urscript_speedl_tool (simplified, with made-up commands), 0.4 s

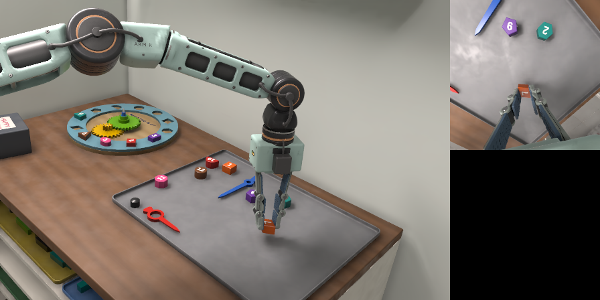R 138 582 814, 1 100 -8, 98 0 19, 23. Base. Camera 639, 4 46 89, 100 -8 0

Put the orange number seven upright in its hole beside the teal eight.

speedl(in_tool([0.165, -0.142, -0.054, 0.05, 0.01, 0.80]), a=5)
rq_move(255)
set_base([0.000, 0.000, 0.000])
